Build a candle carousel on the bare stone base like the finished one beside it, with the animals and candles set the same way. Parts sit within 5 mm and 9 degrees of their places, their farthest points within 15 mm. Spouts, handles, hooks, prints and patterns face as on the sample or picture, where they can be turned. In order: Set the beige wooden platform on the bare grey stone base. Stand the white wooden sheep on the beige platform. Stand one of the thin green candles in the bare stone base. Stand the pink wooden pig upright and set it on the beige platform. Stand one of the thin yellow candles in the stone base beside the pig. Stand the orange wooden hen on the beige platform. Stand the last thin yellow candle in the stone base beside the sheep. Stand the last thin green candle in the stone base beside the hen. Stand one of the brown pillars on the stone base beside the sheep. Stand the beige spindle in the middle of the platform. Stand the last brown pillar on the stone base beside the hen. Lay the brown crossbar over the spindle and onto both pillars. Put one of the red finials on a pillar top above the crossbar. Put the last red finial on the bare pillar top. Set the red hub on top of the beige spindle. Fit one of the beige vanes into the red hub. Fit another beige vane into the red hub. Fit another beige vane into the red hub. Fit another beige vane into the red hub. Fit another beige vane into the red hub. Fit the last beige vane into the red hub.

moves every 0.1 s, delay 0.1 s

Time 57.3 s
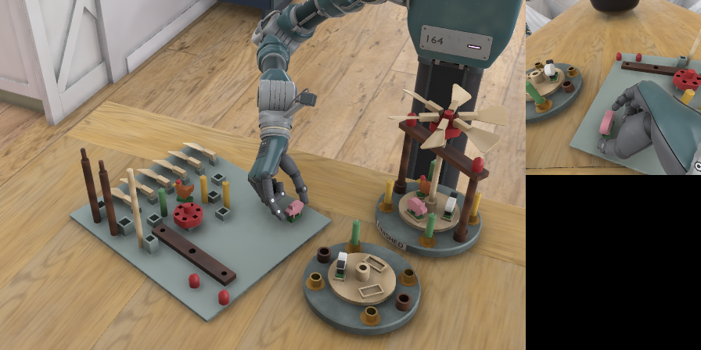C538 R511710491545578457434497425033t516513625i515580625m506543574r490541565l478540558e507683614

R500500500r500499501
hold
R500499501l501500501
R500498502
R498495503
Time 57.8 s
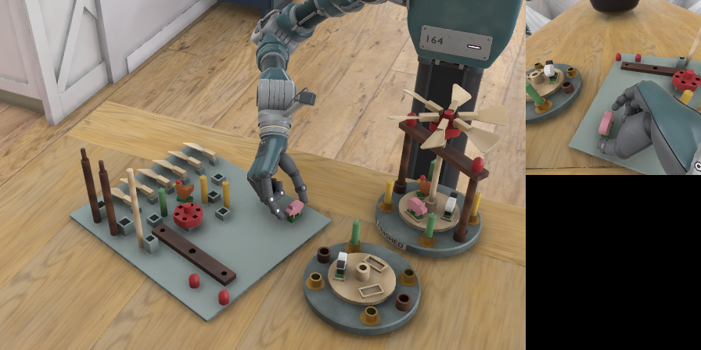C538 R511710492545578457434497425033t516513625i515580625m506543574r490540566l479539559e507682614

R496493504
R495490506
R495489507
R495490506
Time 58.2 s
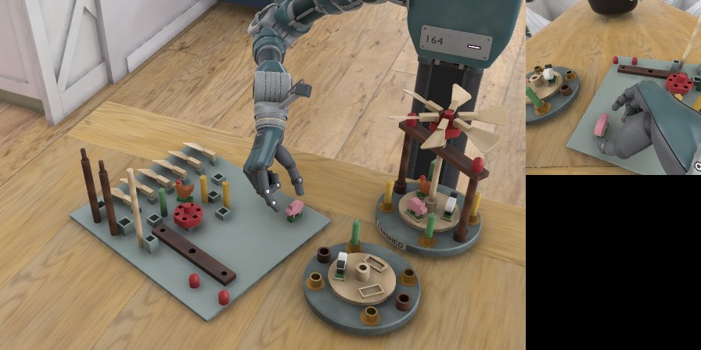C538 R509706494545578457434497425033t516513625i515580625m506543574r490540566l479539560e505679616

R496492505
R498496502
R500499500
hold
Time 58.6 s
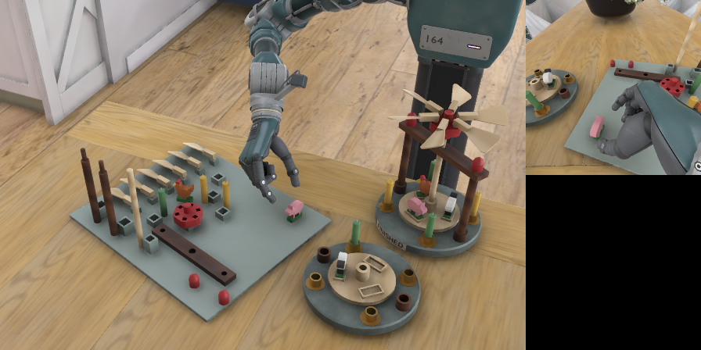C538 R507703495545578457434497425033t516513625i515580625m506543574r490540566l479539560e503675618

hold
Rt499500500i500501500m500500501
Rt499494501i502508502m499501512
Rt499485501i505517501m499514535
Rt500479499i506518500m499537546
Rt501481498i505515498m501557536
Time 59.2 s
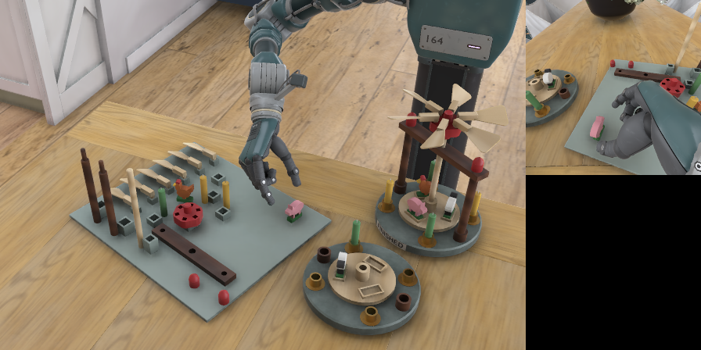C538 R507703495545578457434497425046t514506626i517589627m505545590r490540566l479539560e503675618

Ri504509498m501542517
Rm501527502
Rm501511498
hold
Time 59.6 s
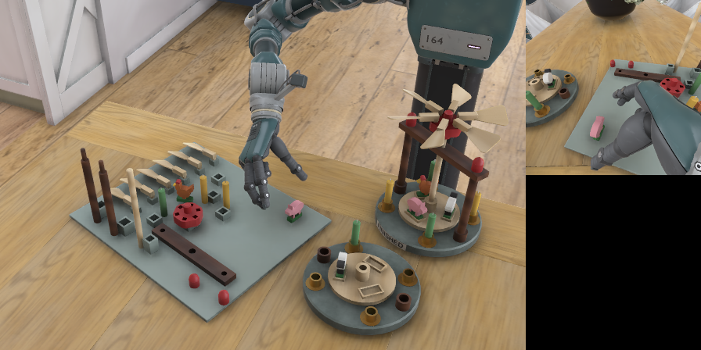C538 R507703495545578457434497425096t516488623i523605625m506600627r490540566l479539560e503675618

hold
Rm500501500
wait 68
R501500500501501501500t500509502i500496501m500495500
R501500501502503501500t500515502i500491501m500490500
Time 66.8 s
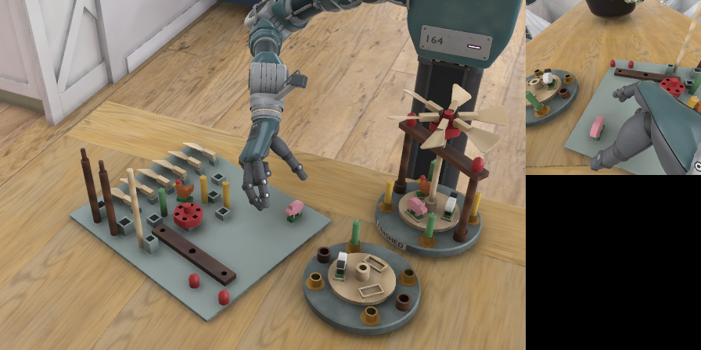C538 R507703495545578457434497425096t515488623i523605624m507607625r490540566l479539560e503675618

R502499500502505502500t499516501i500487500m500487500
R502498500503506503500t499511500i500489500m500487500
R502499500503506503500t500510500i500489500m500488501
R502499500503506503500t500512500i500488500m500488500
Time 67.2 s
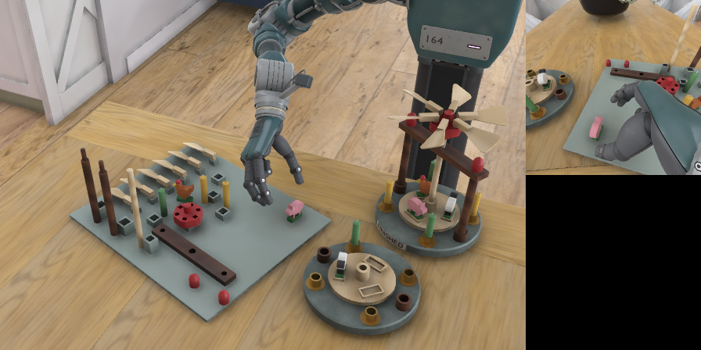C538 R507702496540581457429497429072t515505625i523591625m507593625r490540566l479539560e505679616

R502498499503506503500t500513500i500489500m500488500
R502498499504507503500t500511500i500489500m500488500
R502498500504508503500t500509500i500488500m500488500
R502497500504508503500t500505500i500492500m500492500
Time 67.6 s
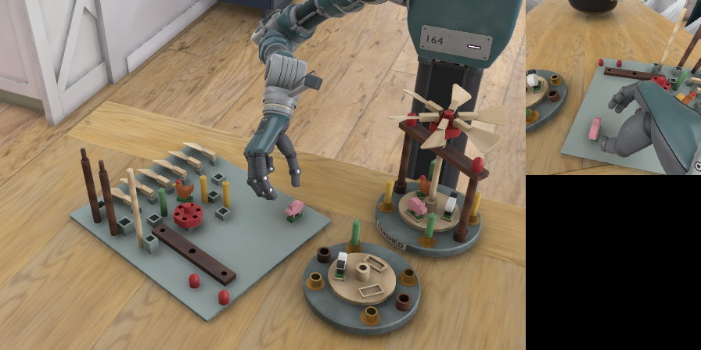C538 R507701495532584457423497436043t515519625i523577626m506577625r490540566l479539560e507683613

R502498499505508503500t500504499i500497499m500497499l500500499
R503498498505508503500t500501500i500498500m500498500l500499500
R504497497503506502500i500499500m500499500e474487486
R504497497502504501500t500504500i500497500m500497500r500500499l500500499e451460491
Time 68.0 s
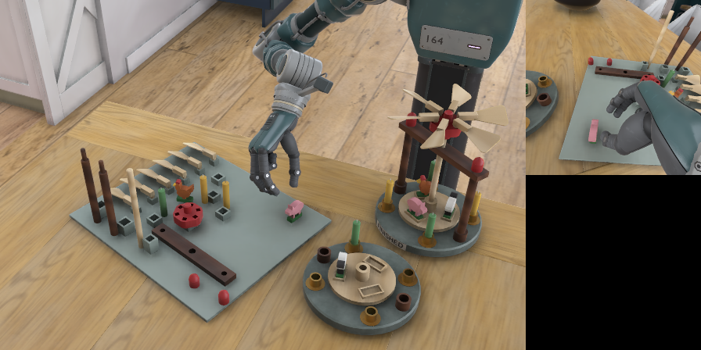C538 R507700495523588460416497446030t515525624i523570625m506570625r490540566l479539559e508688606

R503499498502503501500t500502500m500498500r500500501l500501500e443446489
R510498494502500500500t500503500r499500500e445442477
R509499495502501501500t501507498i500497499m500497499r500500499l500500499e449436470
R497501503503506502500t500501500i500499500m500499500r500500501l500499500e461438477
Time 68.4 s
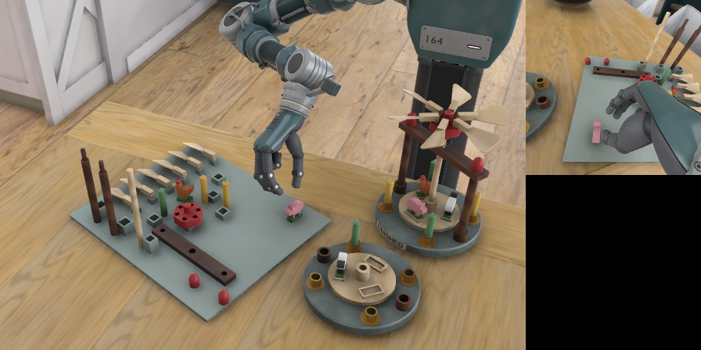C538 R509699494520590461414498450025t515527624i523567625m506567625r490540566l479539559e486669599

R493501507506510502500r500500501
R499498504507511502500t499497501i500501501l500500501
R504497500508512503500
R504497498509513503500t500499500e507529464
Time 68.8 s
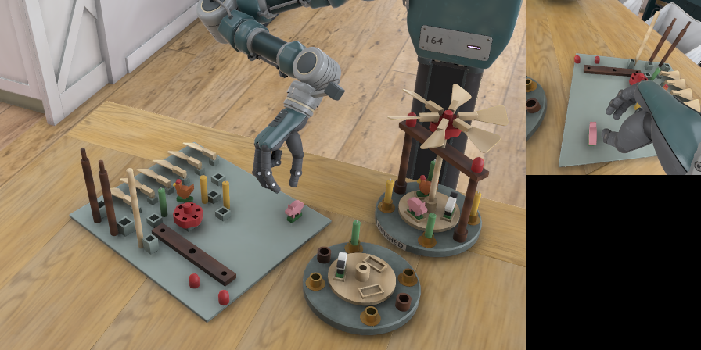C538 R507698495512593465408498461023t515528624i523566625m506566625r490540566l478539559e478659590

R504497498510514502500e505521459
R505496497509513501500e502509457
R506497497508510501500e490483459
R505498498506508501500e481459463
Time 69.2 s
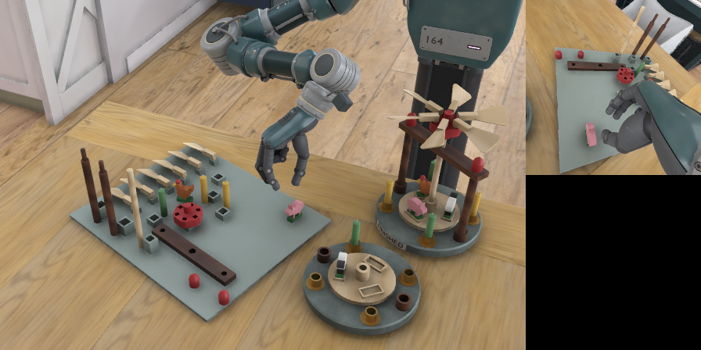C538 R508697494503597476402499480024t515527624i523566626m506566625r490540566l478539560e480669573

R502498499505507501500e481450468
R501498500505507501500e486453471
R502497499507508500500e491455469
R503497498508511500500e496455465
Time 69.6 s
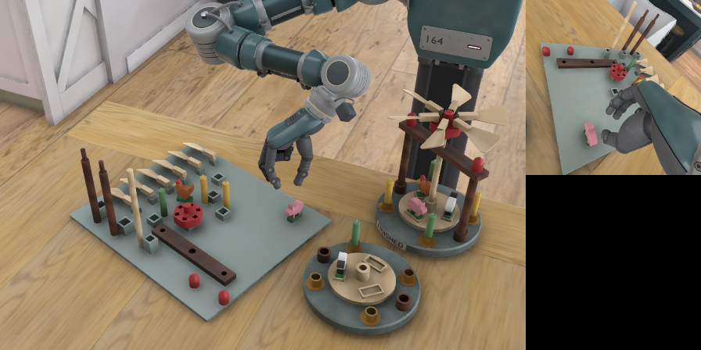C538 R509696494500599484400498492024t515527624i523566626m506566625r490540566l478539560e473651558

R503496497509513500500e501459465
R503496497510514499500e504464469
R503496497510514499500e506471473
R503496497510514498500e507478478
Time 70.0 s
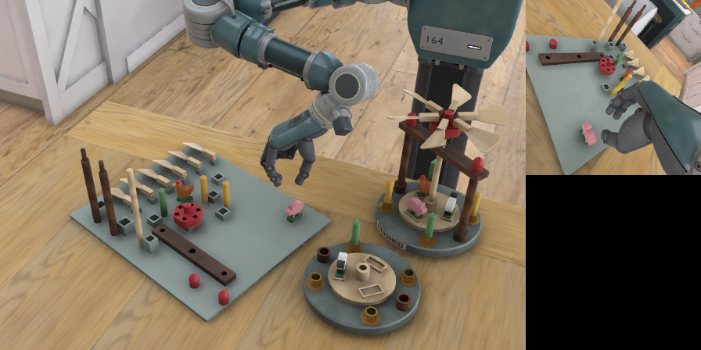C538 R509694493499600497401499511024t515527624i523566626m506566625r490540566l478539560e474635542

R503497497510514498500e507483481
R503498497509513497500e506484484
R503498497508513497500e505488487
R503497497508512497500
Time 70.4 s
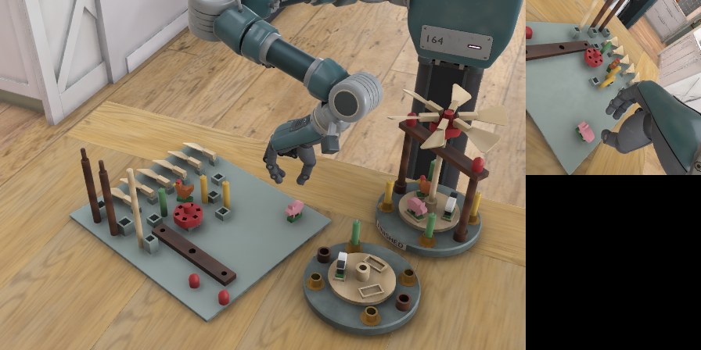C538 R510693493503599511405499532024t515527624i523566626m506566625r490540566l478539560e477627533

R503499498507511497500
R503500498507511496500
R503499498506510496500
R503499498505509497500e507478490
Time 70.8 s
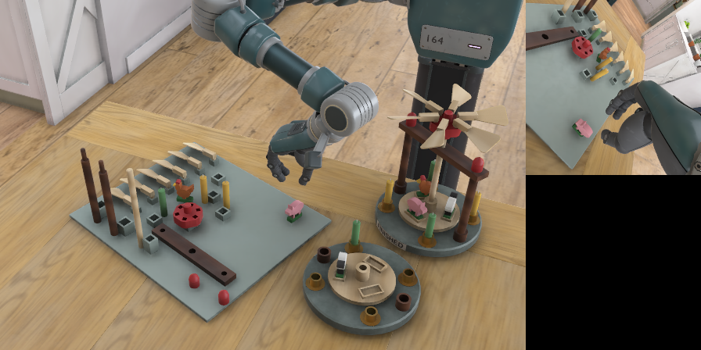C538 R511692492511597521412499548024t515527624i523566626m506566625r490540566l478539560e479625529

R502500499505508497500e506476492
R502500498504507497500e505486494
R502501499503507497500
R502501499503506498500e502494498
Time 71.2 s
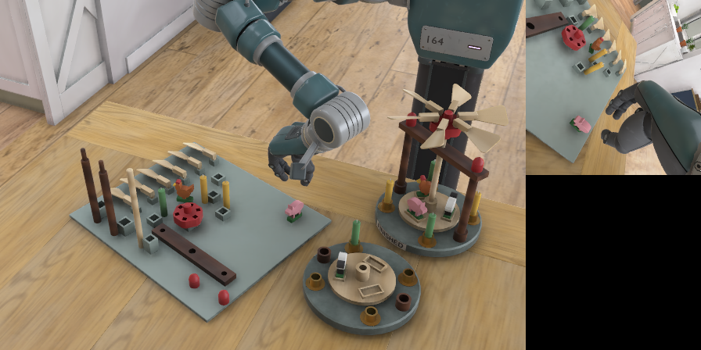C538 R512692491519595526419500559024t515527624i523566626m506566625r490540566l478539560e481619526

R502501499503506498500
R502501499503506498500e502494498
R502504500503505497500e502493498
R501511500502504498500e503495496
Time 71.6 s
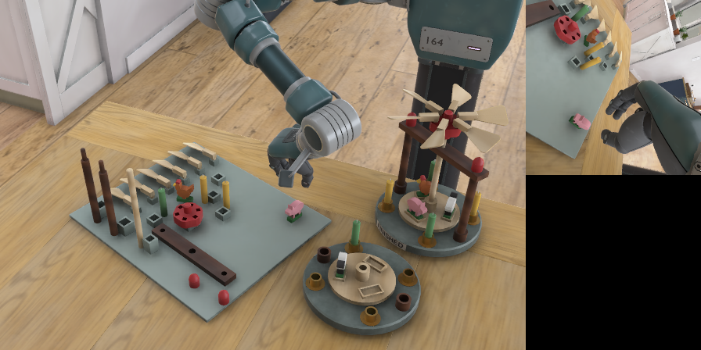C538 R513692490524593528425499566024t515527624i523566626m506566625r490540566l478539560e482617524

R501517500501503499500e503502495
R501520500
R501518501
R501510501
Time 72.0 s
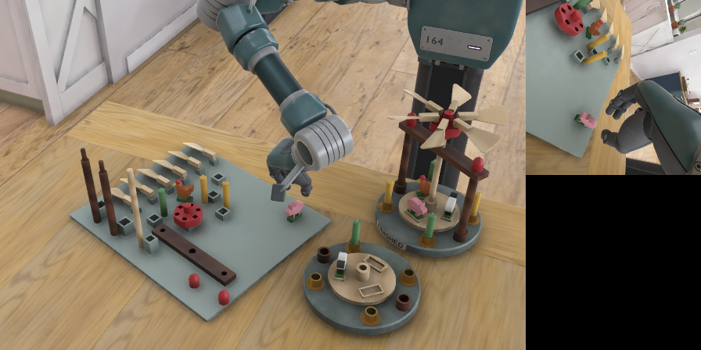C538 R513698490528591529428500570024t515527624i523566626m506566625r490540566l478539560e484618522

hold
hold
R500510500
R499519500499501500500t500503500i500496500m500497500
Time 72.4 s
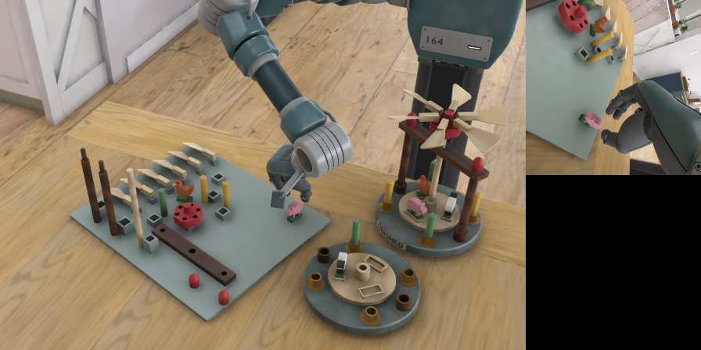C538 R513700490528592529428500569024t515527624i523566626m506566625r490540566l478539560e484620522

R500521501t500505500i500494500m500495500
R501517501t500505500i500494500m500495500
R501510500t500505500i500494500m500495500
Rt500504500i500494500m500495500
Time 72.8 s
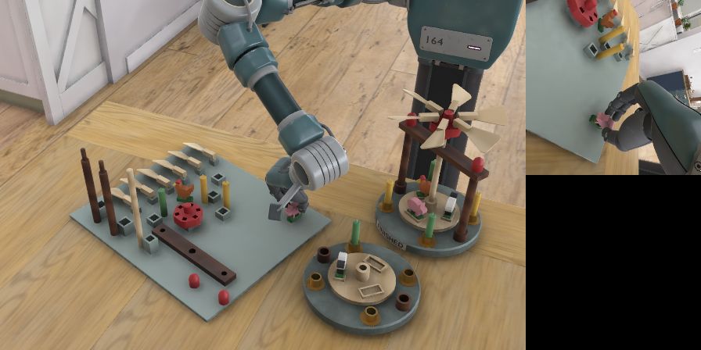C538 R512708490528592528429500570015t515531624i523561626m506562625r490540566l478539560e484624521

Rt500504500i500493500m500495500
Rt500503499i500497499m500499499
Rt501510497i499496498m500498498r500500498l501500498
Rt502515495i499495497m499495497r500500497
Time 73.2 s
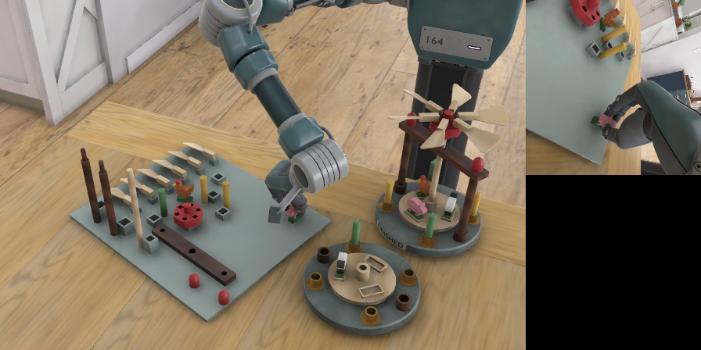C538 R512709490528592528429500570010t515532625i524557627m507558626r490540566l478539560e484624521

R501500501t502515495i498493497m499494497r500500497l501500497
R501494501500502500500t502515495i498491497m499493497r500500497
R501487500500506500500r500500497l501500497
R502480499500510500500r500500497
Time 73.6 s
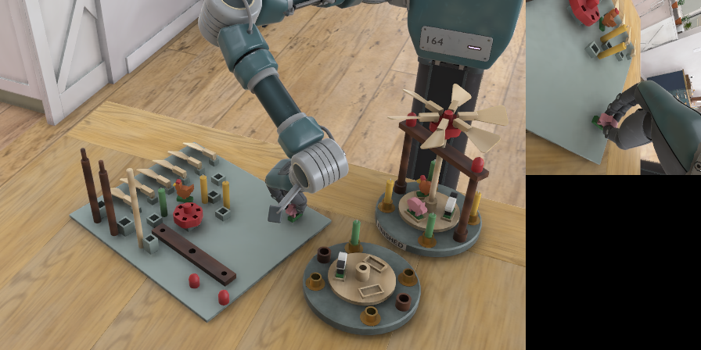C538 R512708490529592528429500571008t515535624i524558626m506559625r490540563l479539557e484624521

R503476498500514500500r500500497l500500498
R505474496500517501500r500500497l500500498
R508474494500518500500
R510475491500518500500r500501498l500501498
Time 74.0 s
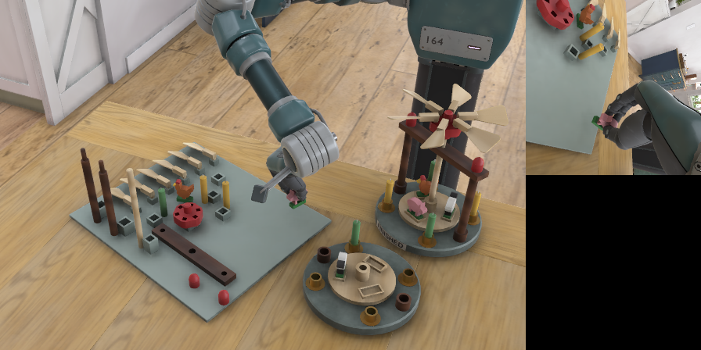C538 R513698489533592521445500583008t515535624i524557626m506558625r490540559l479539554e482620524

R512477489500519500500e502488499
R514480487500519500500
R516483485499518500500r500501499l500501499
R517486484499518500500
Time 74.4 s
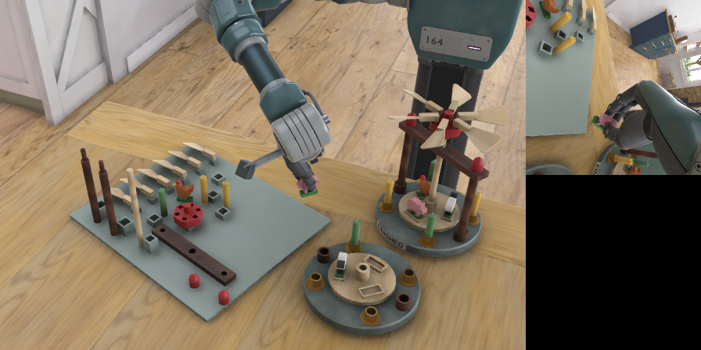C538 R518688483538592511471500596008t515535624i524557626m506558625r490541558l479540552e483616524

R518488482500518500500
R520491481500518500500r499501499l500501500
R521494481500518500500
R520496481499518500500
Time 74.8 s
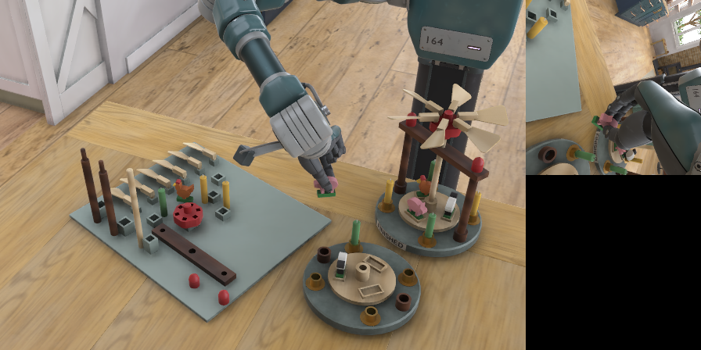C538 R525682475539592500498501600008t515535624i524557626m506558625r490542557l478541551e485615521

R520499481499518500500
R521503480500518500500
R521506480500518500500
R520509481499519500500
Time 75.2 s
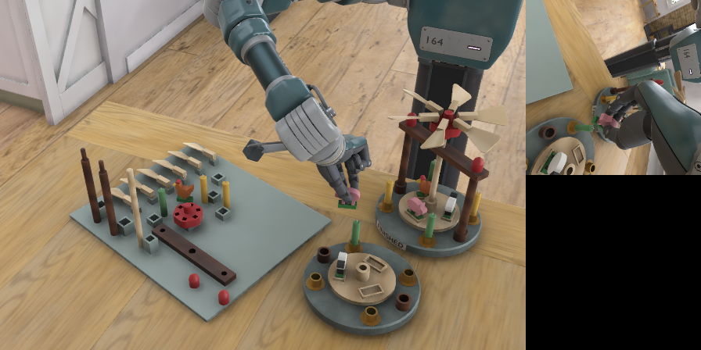C538 R534682466537592490525501597008t515535624i524557626m506558625r490542556l478542551e487616518

R519512483499519500500
R517517485499518500500e503503496
R515521487500518500500e502505497
R512522490500517501500
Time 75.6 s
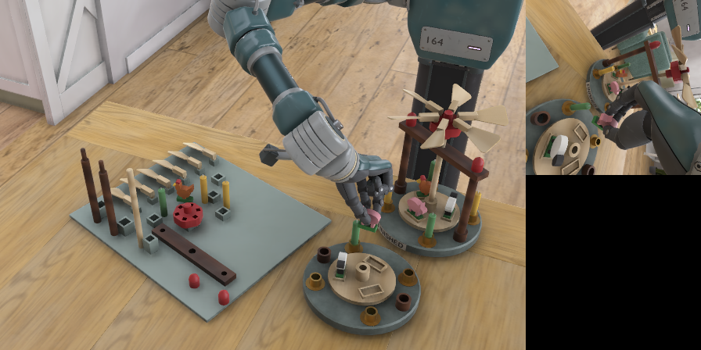C538 R541687457532592479551501586008t515535624i524557626m506558625r490542556l478542551e489618515

R509522493499516501500
R506520496499513500500
R504516499500510500500
R502512500500506500500
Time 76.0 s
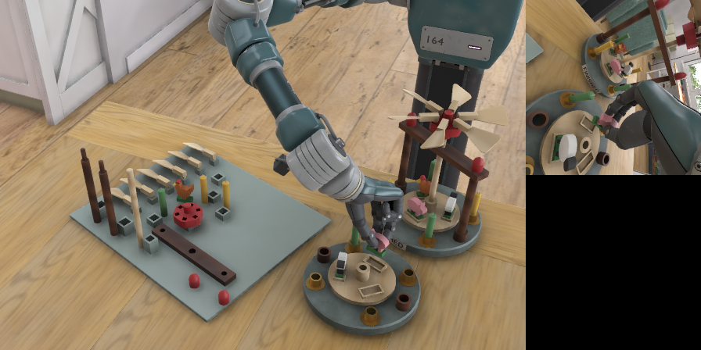C538 R545696453526593472570502572008t515535624i524557626m506558625r490542556l478542551e489622515

R502510501499503500500
R501506501499502500500
hold
hold
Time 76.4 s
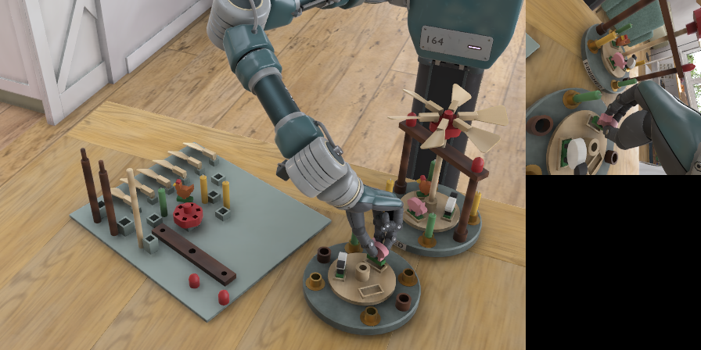C538 R545700453524592470574502567008t515535624i524557626m506558625r490542556l478542551e488624516

hold
hold
R501502499501497500500
R500505498502494499500
R500507498
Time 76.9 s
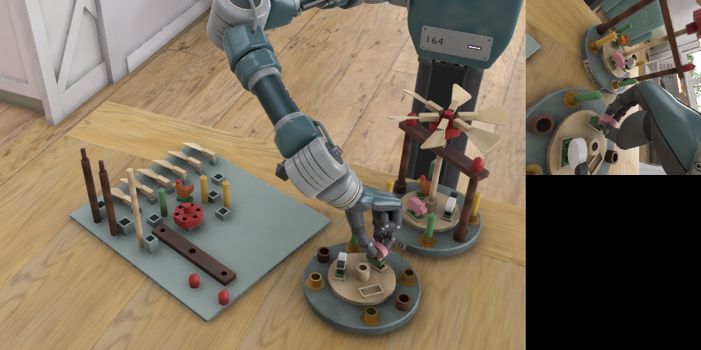C538 R545700453524593471573502568008t515535624i524557626m506558625r490542556l478542551e488624515

R501508500
hold
hold
hold
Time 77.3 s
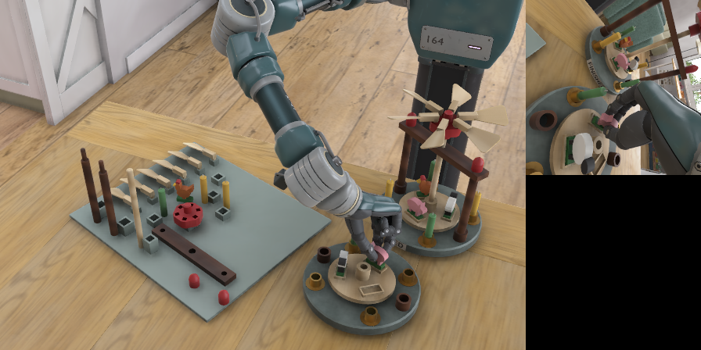C538 R545702453526593473571500571008t514535624i523557626m506559625r490542556l478542551e490626514

R501500499502501499500
R500498499504503497500
hold
R501501501501500499500
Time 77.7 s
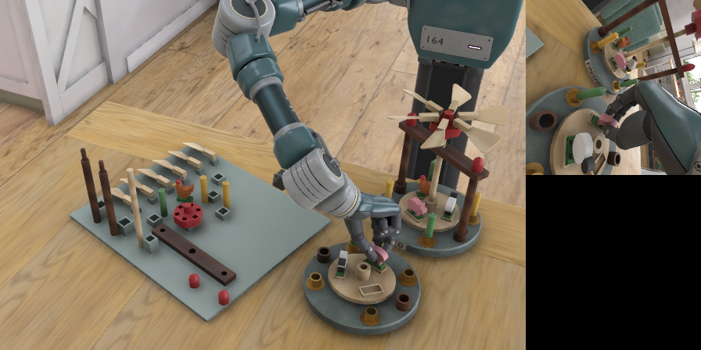C538 R545702452528593475572497569008t515535624i524557626m506559625r490542556l478542551e490627514

R502502501500500500500
R502502501500502501500
R501501501500501501500
R500501501499498500500t501514496i498490496m500494498r500501499
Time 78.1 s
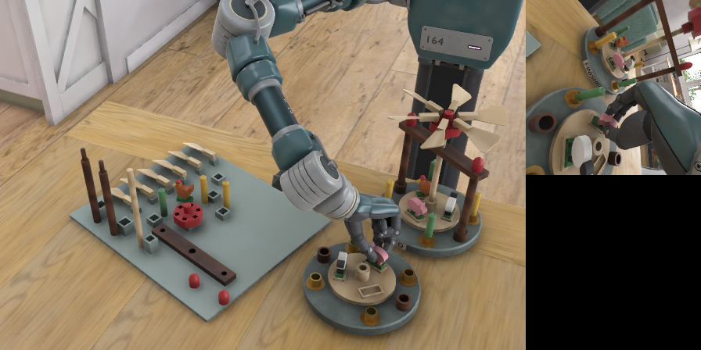C538 R545702452528593476573496568008t515535624i524557626m506559625r490542556l478542551e490627514

R501501500500499500500
R501501499500502500500
R501502500
R501504501500499500500
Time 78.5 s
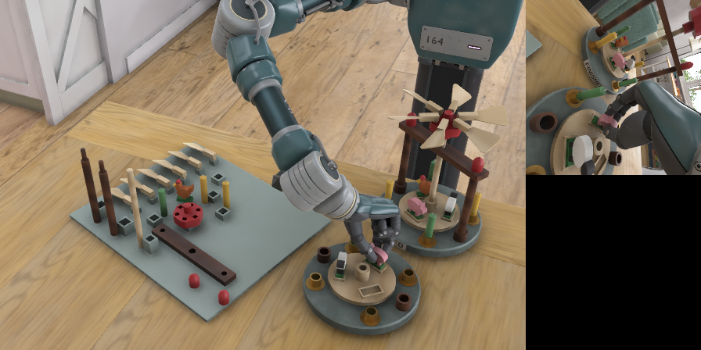C538 R545702452528593476573496568008t514534624i523557626m506559625r490543556l478542551e490628514

hold
hold
hold
Rt502511497i499493498m500495498
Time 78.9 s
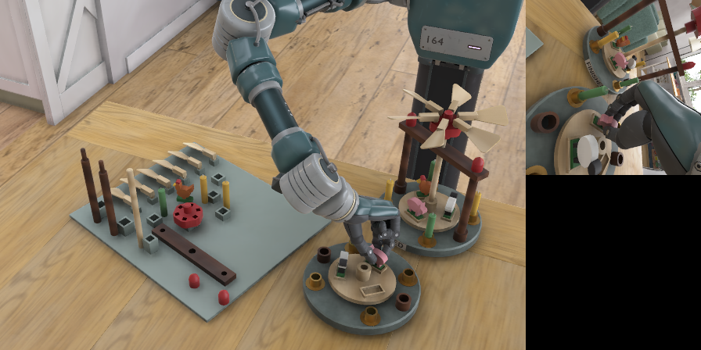C538 R545703452528593476572496569008t514534624i523557626m506559625r490543556l478542551e490628513

Rt501504499i500498499m500498499
Rt500499500i500501500m500501500
Rt500499500i500501500
Rt500498500i500502500m500502500
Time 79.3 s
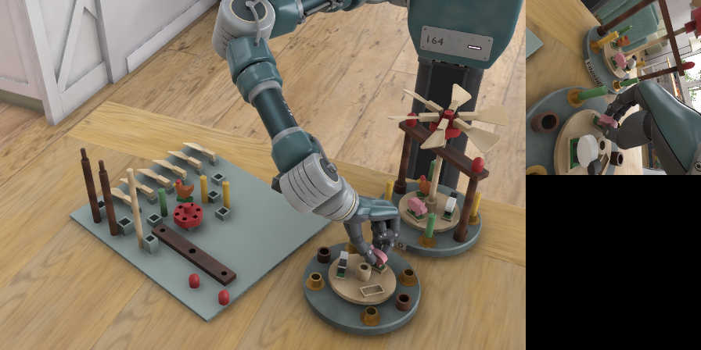C538 R545703452528593476572496569010t514533625i524558626m506559626r490543556l478542551e490628513

Rt500498500i500502500m500503500
Rt500497500i499503500m500504500
Rt500498500i500504500m500502500r500499502l500499501
Rt501499500r500498506l501497503
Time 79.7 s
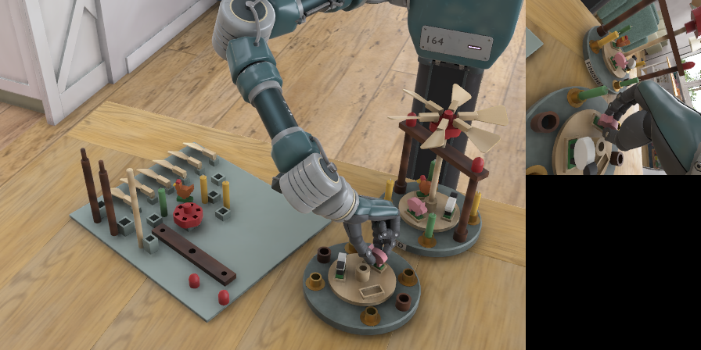C538 R545703452528593476573496569016t514531625i523560626m506563626r490543556l478542551e490628513

Rt501500500r500499505l500499504
Rt501501500r500499503l500499503
Rr500500502l500500502
Rr500500502l501500502
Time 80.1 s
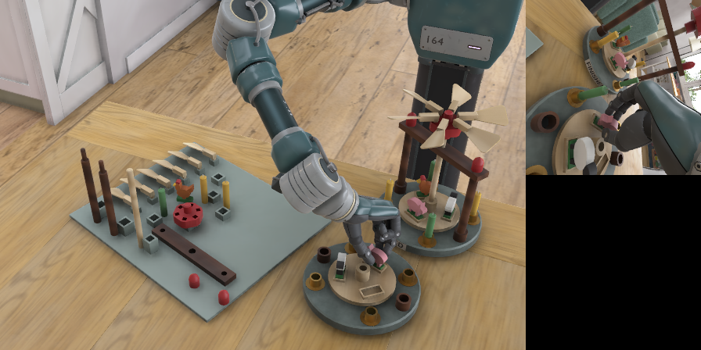C538 R545703452528593476573496569018t515530625i523563626m506563626r490541562l478540556e490628513

Rr500500502
Rr500500502l500500502
R501498501r500500502l500500502
R501490501r500500502
R501482501t500498500i500502500m500502500
R497478504500498501500t500496500i500504500m500504500r500499501l501500501
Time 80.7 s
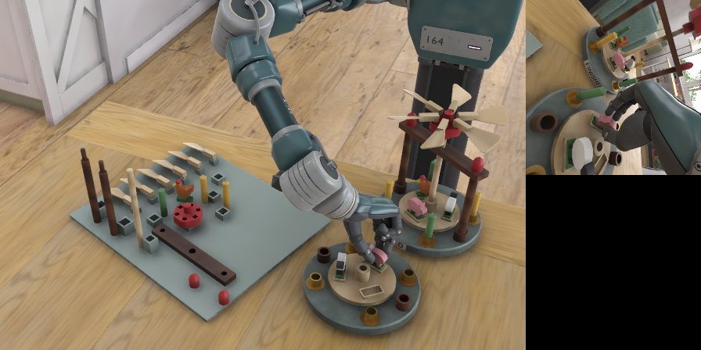C538 R545701452528593476573496569018t515531625i523563626m506563626r490541565l478540558e490627514

R490477508501495502500
R478480515503491503500
R467485522503488504500l500499501
R461489525503487505500e491485514
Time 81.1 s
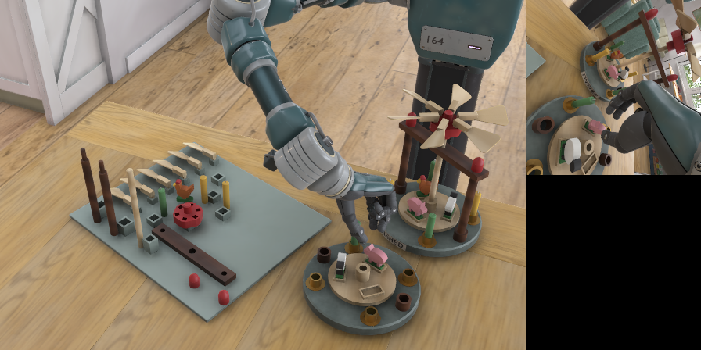C538 R539692456528594480567496574025t515527625i523567626m506567626r490540566l479540559e487621517

R459492527503486506500e491486515
R459494527503486506500e491490515
R459496527503487506500e491492515
R459498527503487506500e491492517
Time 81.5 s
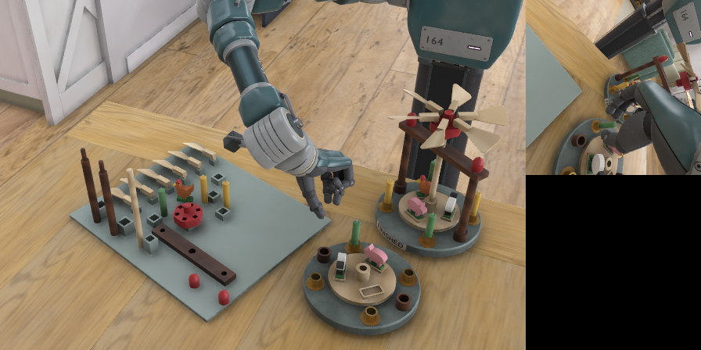C538 R521687468524596488552498586025t515527625i523567626m506567626r490540566l479539560e483617524

R459499528503486506500e492492516
R459500528502486506500e492493516
R458501527501487506500
R458502528501487507500
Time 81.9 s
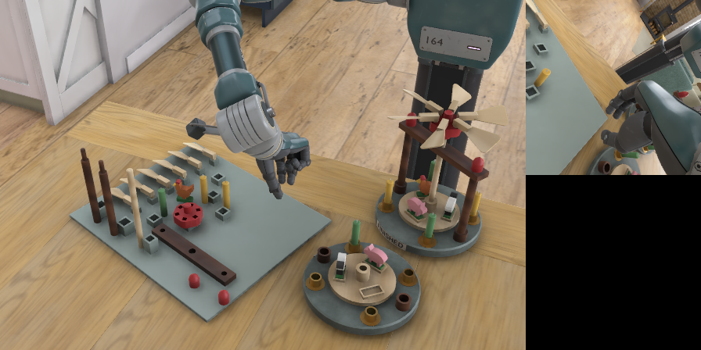C538 R503687480518598496533498594025t515527625i523567626m506567626r490540566l479539560e479614531

R459503528501487507500
R460505527501487506500
R460507527501487506500
R462509526500487507500e494496520
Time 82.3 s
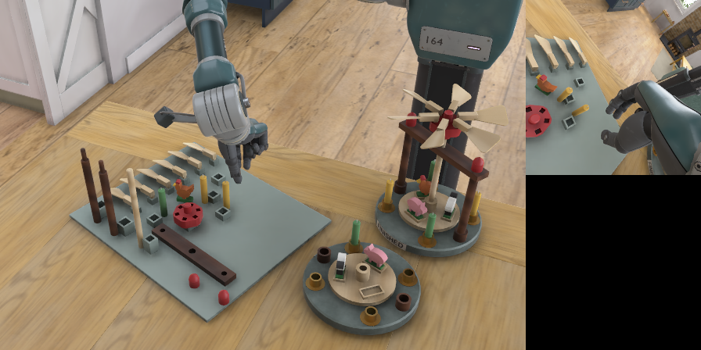C538 R484688492510600499515499599025t515527625i523567626m506567626r490540566l479539560e475613541

R466512523500488506500e495497519
R477514516500491504500e496503512
R489514509500495503500
R497509503
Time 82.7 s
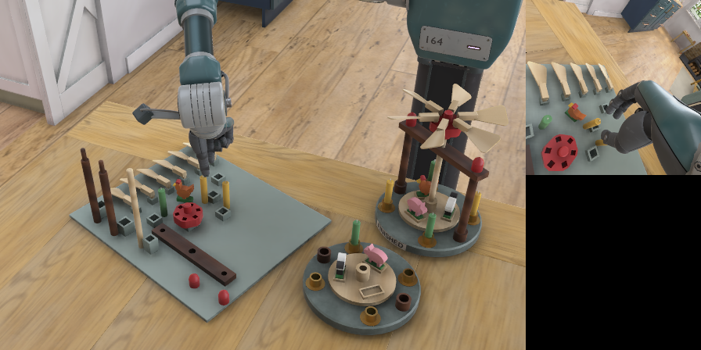C538 R469692502502600500498500600025t515527625i523567626m506567626r490540566l479539560e472613549

R500503501500499501500
hold
hold
hold
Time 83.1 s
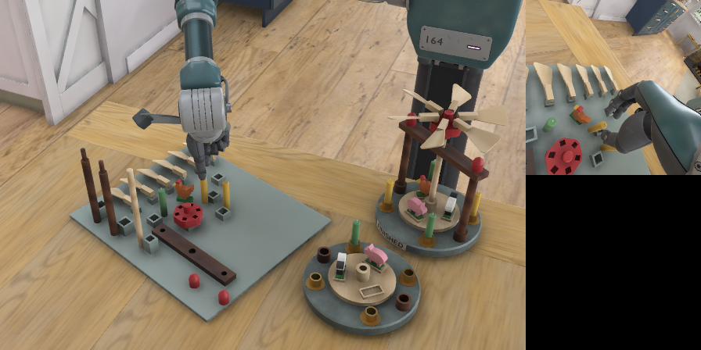C538 R468695503501600500495500600025t515527625i523567626m506567626r490540566l479539560e472614550

R502511500
R502521499500501500500t500504500i500496500m500497500
R501523499t500506500i500494500m500494500
R501519500t500506500i500494500
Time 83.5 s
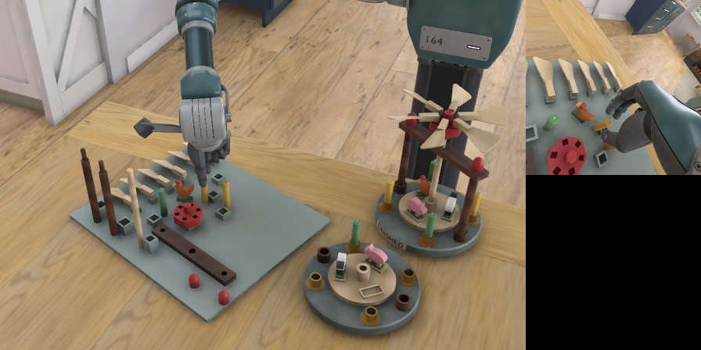C538 R468700502501600501496499600022t515529625i524565626m506566626r490540566l479539560e472616548

R502511501t500505500i500493500m500494500
Rt500505500i500493500m500494500
Rt500505500i500493500m500494500
Ri500494500m500494500
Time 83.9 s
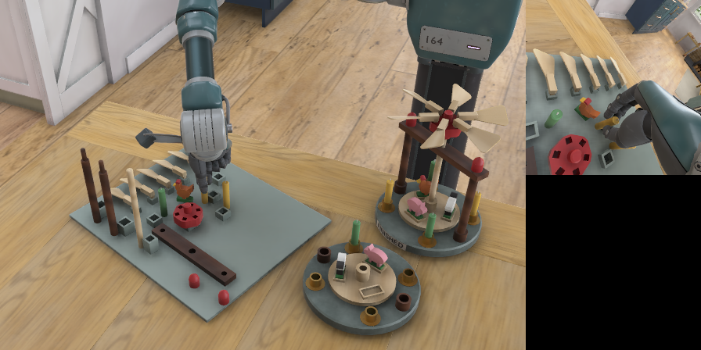C538 R468704503501600501496499600008t515535625i524557626m506558626r490540566l479539560e472618547

Rt500503499i500496499m500499499
Rt501508497i499495498m500498498r500500499l500500499
R501499501t502513495i498495497m500496497r500500497l501500497
R501490501t502514495i498494497m499494497
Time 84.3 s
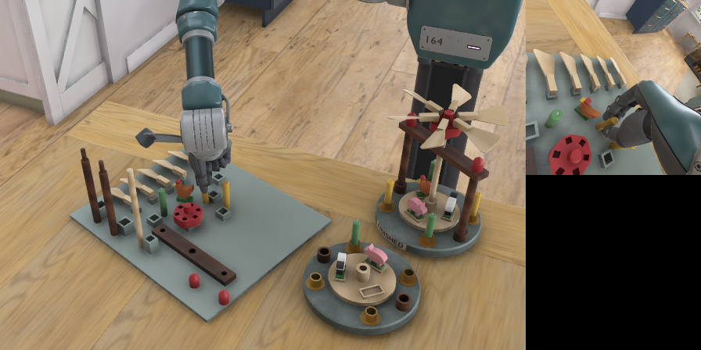C538 R468704503501600501496499600005t514535625i524555626m506556625r490540565l478539559e472618547

R501478500i498493497r500500497l501501497
R505465498500497501500i498492497r500500497l501501497
R511457495500493501500t502511497
R523459487500491500500r500500497l500500498e505478496
